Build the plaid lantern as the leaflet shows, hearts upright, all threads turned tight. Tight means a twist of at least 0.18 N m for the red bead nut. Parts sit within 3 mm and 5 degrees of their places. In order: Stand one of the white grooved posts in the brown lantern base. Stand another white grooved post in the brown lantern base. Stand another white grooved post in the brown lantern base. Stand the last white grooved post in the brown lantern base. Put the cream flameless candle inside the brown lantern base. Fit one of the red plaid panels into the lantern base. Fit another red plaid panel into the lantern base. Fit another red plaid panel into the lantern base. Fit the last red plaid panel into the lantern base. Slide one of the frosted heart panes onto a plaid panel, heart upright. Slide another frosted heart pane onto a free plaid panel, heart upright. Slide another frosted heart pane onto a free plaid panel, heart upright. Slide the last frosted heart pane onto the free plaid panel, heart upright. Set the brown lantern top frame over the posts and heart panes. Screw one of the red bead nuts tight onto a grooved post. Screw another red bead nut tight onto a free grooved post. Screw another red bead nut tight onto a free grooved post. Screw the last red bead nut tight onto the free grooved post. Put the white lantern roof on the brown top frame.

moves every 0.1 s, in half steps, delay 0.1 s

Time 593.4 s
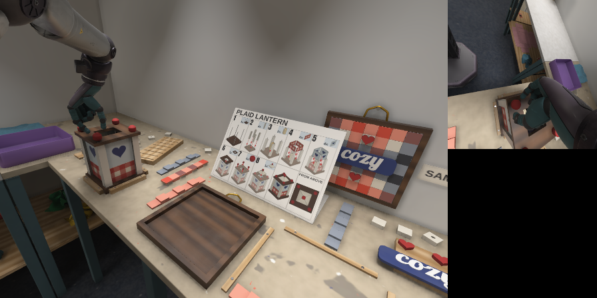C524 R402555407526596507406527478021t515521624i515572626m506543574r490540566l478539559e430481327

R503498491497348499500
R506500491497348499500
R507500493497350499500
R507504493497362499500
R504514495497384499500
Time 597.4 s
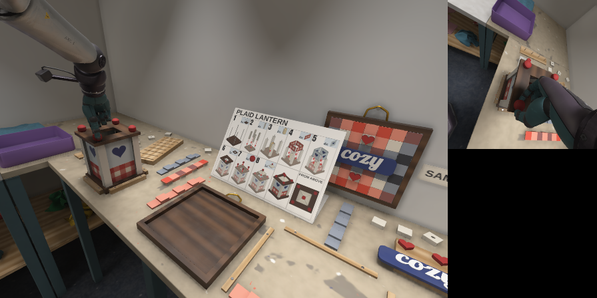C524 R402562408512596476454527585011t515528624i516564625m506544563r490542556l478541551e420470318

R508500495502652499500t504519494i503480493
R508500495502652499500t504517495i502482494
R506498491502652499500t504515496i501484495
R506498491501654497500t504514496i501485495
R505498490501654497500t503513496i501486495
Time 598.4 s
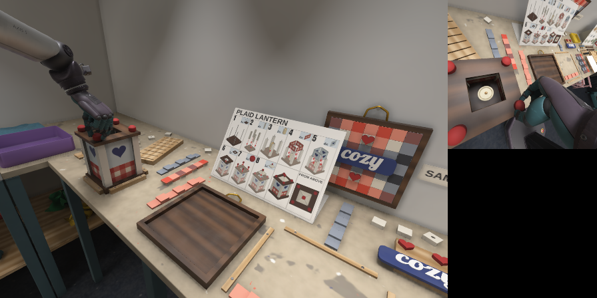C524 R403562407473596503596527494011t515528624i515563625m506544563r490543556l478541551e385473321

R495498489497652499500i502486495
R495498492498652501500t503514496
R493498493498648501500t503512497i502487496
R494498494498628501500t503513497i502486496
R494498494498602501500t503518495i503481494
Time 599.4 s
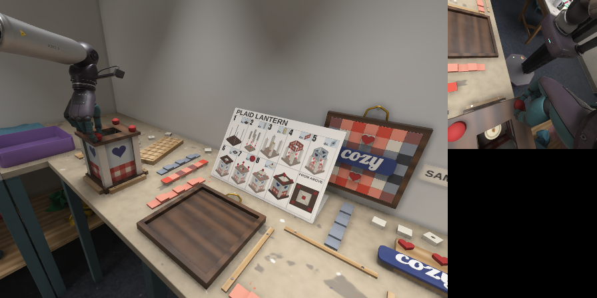C524 R402562407498597526508526404011t516528624i516564625m506544563r490543556l478541551e383486335

Rt502512497i501487496
Rt501506498i501493498
Rt500501500i501500500
Rt500498500i500502500
Rt500496500i500504500
Rt500494500i500507500m500499503r500499502l500499501
Rm500500506r500498506l501497503
Rt500498500i499506500m500499507r500499505l501498505
Rm500500506r500499503
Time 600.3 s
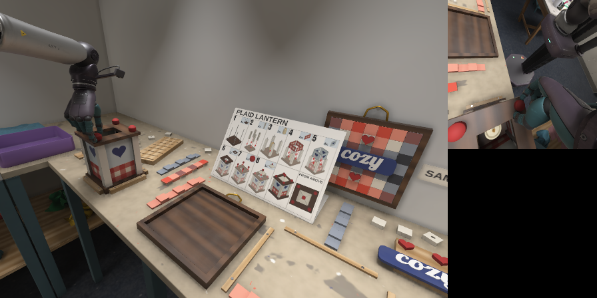C524 R402562407498597526508526404020t515522624i516569625m506544566r490541558l478540552e384486335

R499494498i499504500m500500505r500500502l500500502
R499484498m500500502r500500502l500500502
R501474497500488500500m500500502r500500502
R502464496500466500500i500499500r500500502l500500502
R502468496497430499500i500498500r500500502
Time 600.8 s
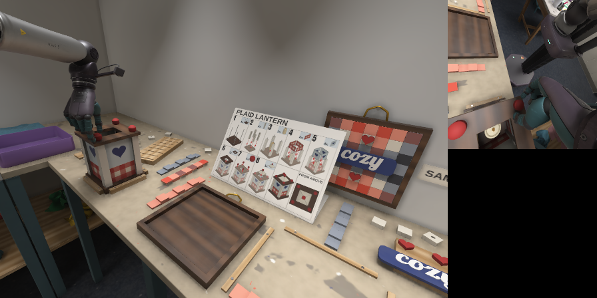C524 R402560407498597526509526404022t515522624i515574625m506543573r490541563l479539557e384486335

R503478498497394499500r500500502l500500502
R504488499496368498500
R506494501498356497500r500500501
R504496502497350495500
R502498503498348494500
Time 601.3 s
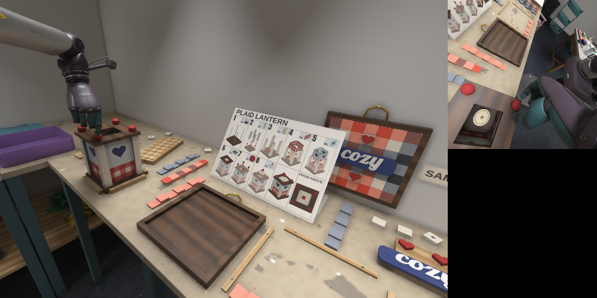C524 R402556407482597517569525432021t515522624i515573625m506543574r490541565l478539559e382480329

R501498504498346494500
R499498503501346494500
R497498502503346493500
R496498501504348495500
R496498501504350495500
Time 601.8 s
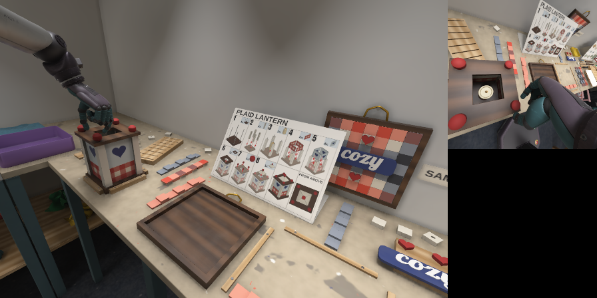C524 R402556407480598492590521537021t515522624i515573625m506543574r490541566l478539559e389468314

R496498501505354497500
R496498501506358498500
R496496498507362500500
R496496498507366500500
R498496497507368500500
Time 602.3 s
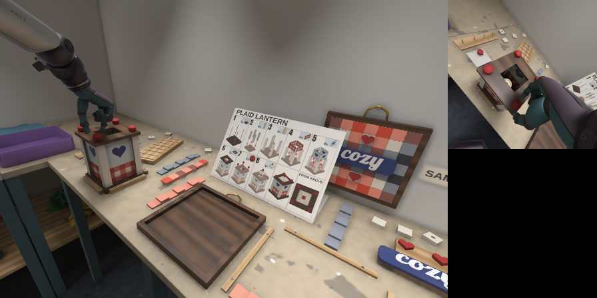C524 R402556407495598481526520595021t515522624i515573625m506543574r490541566l478539559e402464309

R498496497507368503500
R498496497505364504500
R498496497504356507500
R499496496503350508500
R499496496503348508500e581578573
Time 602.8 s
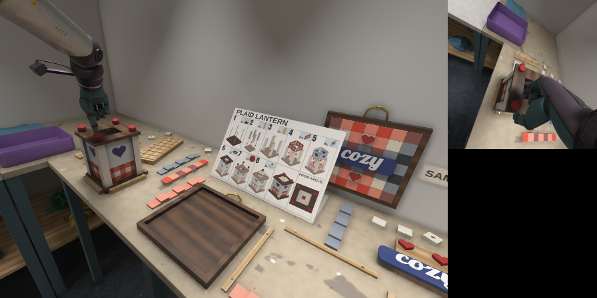C524 R402556407512598487438517577021t515522624i515573625m506543574r490541566l478539559e422468313

R501496494501348509500
R501496494500348507500
R503498493497348507500
R503498493496348505500
R503506493496364505500
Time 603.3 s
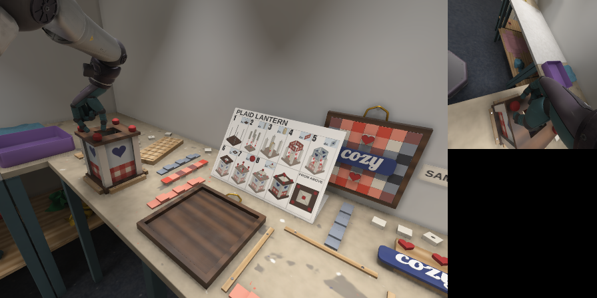C524 R402556407513599503402514483021t515522624i515572625m506543574r490541566l478539559e434484328

R503516493495388503500
R504526495494426502500
R501530494496460501500
R501526497
R499518496
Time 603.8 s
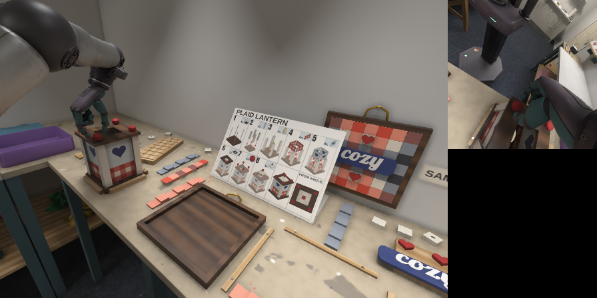C524 R402560407506599509439511422021t515522624i515572625m506543574r490541566l478539559e429497341

R501512497
hold
hold
hold
hold
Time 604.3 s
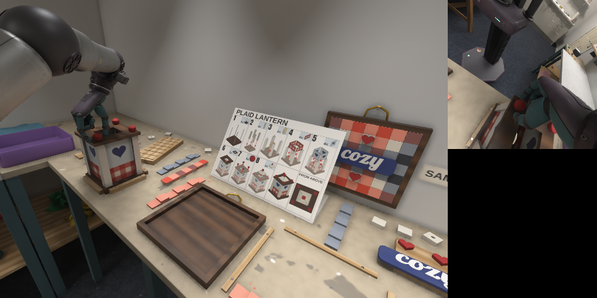C524 R402562407506599508439510421021t515522624i515572625m506543574r490541566l478539559e429498341

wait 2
R499498496t500504500i500496500
hold
Rt500504500i500496500
Rt500504500i500496500
Ri500496500
R499498496500502500500t500504500i500496500
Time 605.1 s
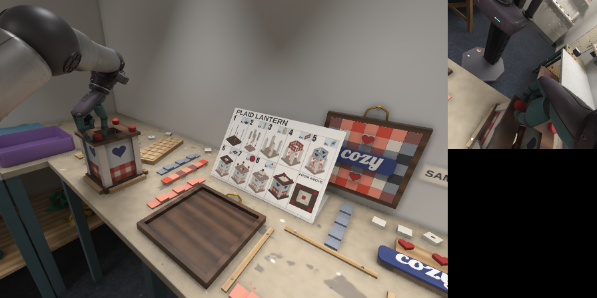C524 R402562407506599508439510421014t515526624i515567625m506543574r490541566l478539559e429497341

R499498496500520500500t500509498i501491498l501500499
R499498496500546500500t502523492i503479492m500500497r500500497l501501498
R499498498503582501500t503528489i504475489l501500497
R499498498503610501500t503526491i504477491m500500497l501500497
R499496498501630502500t504530488i505473489m500500497r500500497l500500498
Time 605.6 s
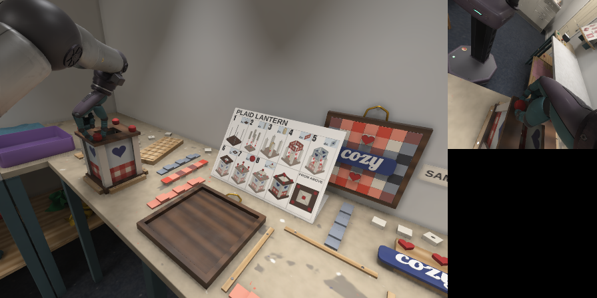C524 R402562407509599506420511441009t514529624i515563624m507544571r491541563l479539557e432495339

R499496498501638502500t505532486i506471487m500500497l500500498
R500498500501642502500t505531487i505472488m500500497r499500497l500500498
R500498500501642502500t506528490i505475490m500500497r499500497l500501498
R502498499501642502500t506525491i504478491m500500497l500501498
R502498499503642501500t505521493i503482494m500500497r500501497l500501498
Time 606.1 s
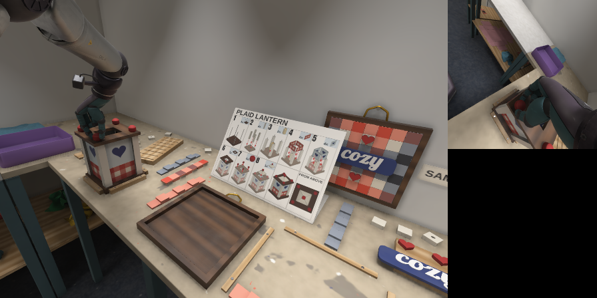C524 R402562407510599496406511532009t514529624i515563625m507544567r490540559l479540554e435480323

R503498498502642499500t504517495i502485495m500500497l500501498
R503498498502640499500t504515496i502487496m500501498
R503498498502634499500t504513496i502488496r500501499l500501499
R504498495502626499500t504514496i502487496
R504498495502622499500t504516495i503484495r500502499
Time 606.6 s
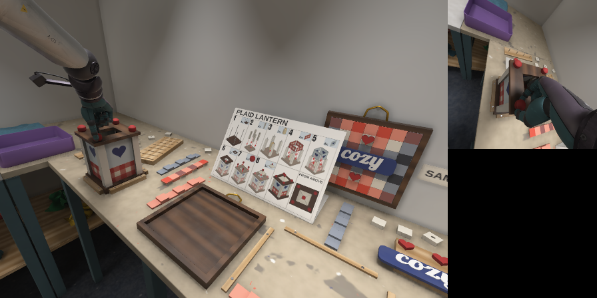C524 R402562407502599488481512598010t515530624i515564625m507545563r490542556l478542551e412465310

R502496496503618498500t504521493i504479492e360494491
R502496496503614498500t504525491i504474490
R501496494502600496500t504527490i504473489
R501496494501580497500t504528489i505472488
R502496496501552497500t504526490i505474490
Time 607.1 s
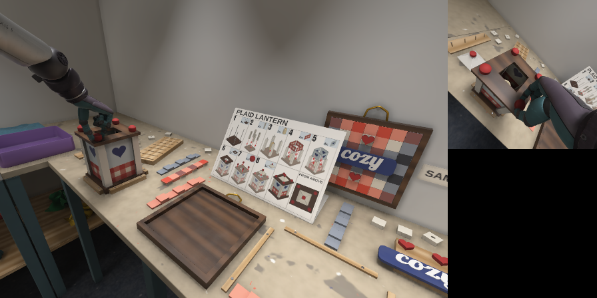C524 R402562407494599491548511587009t516531624i515564625m507545563r490543556l478542551e392464308

Rt503524491i504476491
Rt503522492i504478492
Rt502520493i503480493
Rt502518494i503482494
Rt501517494i502483494
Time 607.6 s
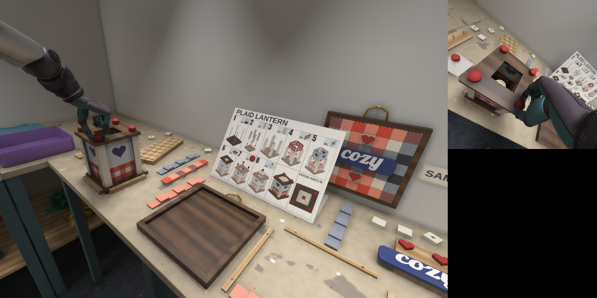C524 R402562407493599493562510578009t516530624i515564625m507545563r490543556l478542551e386466309

Rt503529487i506471487r500500501
Rt505540480i508461479
R499496496t505540479i509461478
Rt505541479i509460478r500500499
R499496496500516500500
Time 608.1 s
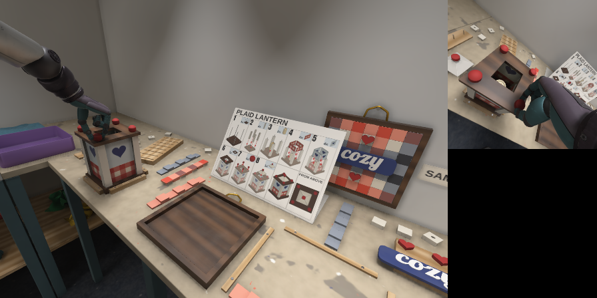C524 R402562407494600492562510578008t516531624i515564625m507545563r490543557l478542551e386466309

R502496496500540500500i509459477
R502498496500564500500
R502498496500578500500
R501496494500582500500
R501496494500582500500
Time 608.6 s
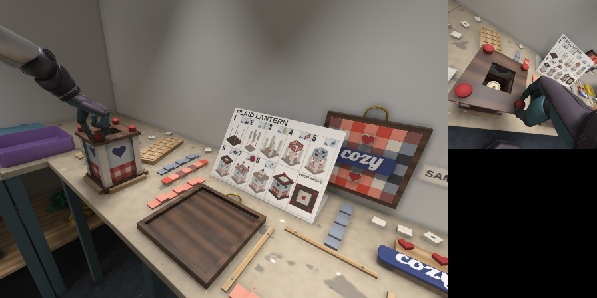C524 R402562407491599495584510553008t516531624i515564625m507545563r490543556l478542551e380469312

R501496494498566501500
R501496494498542501500
hold
R501496494500506500500
hold
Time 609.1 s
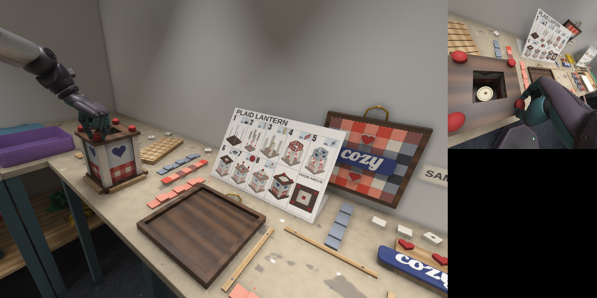C524 R402562407490599498597510520008t516531624i515564625m507545563r490543556l478542551e374474317

hold
R502496496500528500500
R501496494500558500500
R501496494500582500500t504541478
R501496494500586500500
